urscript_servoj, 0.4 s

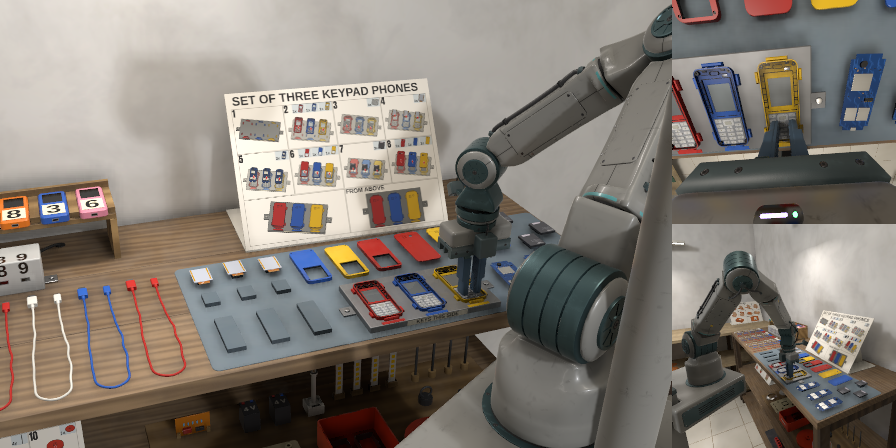R joints -85 -46 -116 131 -64 46 43, 333 -257 28, 0 -1 -100, -47 -88 0, 13. Torso joints 531. Base. Camera -242 778 716, 58 -68 -44, -76 -65 2
servoj([-1.4771, -0.8067, -2.0211, 2.2789, -1.1193, 0.8107, 0.7436])
rq_move(224)
set_torso([0.531])
set_base([0.000, 0.000, 0.0000])

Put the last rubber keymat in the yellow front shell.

servoj([-1.4754, -0.8092, -2.0196, 2.2691, -1.1146, 0.8169, 0.7336])
set_base([0.000, 0.000, -0.0001])
